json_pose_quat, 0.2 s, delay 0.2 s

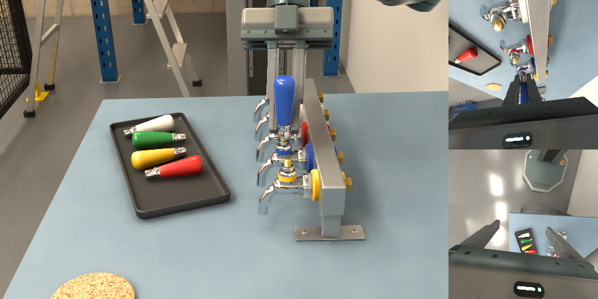R 478 -212 360, 0 0 -100, 0 100 0, 128. L 845 65 112, 65 -1 -76, 3 100 2, 18. Camera 1564 73 471, -87 -11 -48, -11 99 -4
{"right": {"position": [0.478, -0.212, 0.360], "rotation": [0.001, 0.000, -1.000, 0.000], "gripper": 0.128}, "left": {"position": [0.845, 0.065, 0.112], "rotation": [0.343, 0.016, 0.939, 0.002], "gripper": 0.018}}

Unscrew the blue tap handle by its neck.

{"right": {"rotation": [0.000, 0.000, -1.000, 0.000]}, "left": {"position": [0.846, 0.058, 0.113], "rotation": [0.324, -0.321, 0.882, 0.117], "gripper": 0.007}}
